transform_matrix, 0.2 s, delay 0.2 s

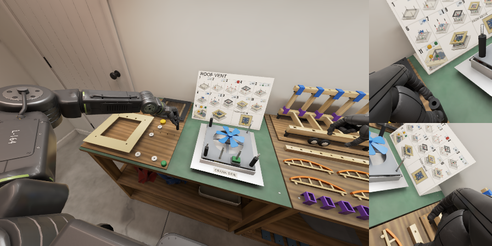R 525 -405 228, 0 0 -100, 87 50 -1, 24, tips 13 14 105, 13 65 106, 5 37 62, -8 33 56, -18 32 50. L 575 182 115, -5 -36 -93, -99 14 0, 4, tips 13 -27 105, 13 -51 106, 6 -37 57, -8 -34 51, -18 -34 45. Base. Camera 133 22 542, 71 19 -68, 26 -97 0
right matrix: -0.497 0.868 -0.004 0.525 0.868 0.497 -0.003 -0.405 -0.001 -0.005 -1.000 0.228; gripper: 0.024; thumb: 0.013 0.014 0.105; index: 0.013 0.065 0.106; middle: 0.005 0.037 0.062; ring: -0.008 0.033 0.056; little: -0.018 0.032 0.050
left matrix: -0.129 -0.990 -0.048 0.575 -0.924 0.138 -0.356 0.182 0.359 -0.002 -0.933 0.115; gripper: 0.004; thumb: 0.013 -0.027 0.105; index: 0.013 -0.051 0.106; middle: 0.006 -0.037 0.057; ring: -0.008 -0.034 0.051; little: -0.018 -0.034 0.045
base: 0.000 0.000 0.000

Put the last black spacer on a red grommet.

right matrix: -0.497 0.868 -0.004 0.526 0.868 0.497 -0.002 -0.406 0.000 -0.005 -1.000 0.228; thumb: 0.013 0.013 0.105; index: 0.013 0.064 0.106; ring: -0.009 0.034 0.055; little: -0.018 0.033 0.050
left matrix: -0.131 -0.990 -0.050 0.598 -0.924 0.140 -0.356 0.057 0.359 0.000 -0.933 0.163; gripper: 0.000; thumb: 0.013 -0.033 0.103; index: 0.014 -0.045 0.104; middle: 0.006 -0.037 0.056; ring: -0.008 -0.035 0.050
